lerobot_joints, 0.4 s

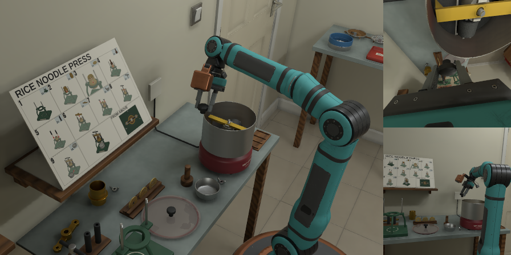R joints 22 -9 101 27 100 -114, 519 -81 264, -2 50 -87, -100 -6 -1, 40. Camera -34 1256 1189, 33 -75 -58, -89 -44 6
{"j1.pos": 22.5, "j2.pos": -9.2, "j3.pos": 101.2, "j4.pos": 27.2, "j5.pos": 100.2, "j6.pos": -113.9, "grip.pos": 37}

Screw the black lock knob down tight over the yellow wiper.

{"j1.pos": 32.3, "j2.pos": -11.4, "j3.pos": 102.5, "j4.pos": 22.2, "j5.pos": 109.5, "j6.pos": -131.0, "grip.pos": 1}
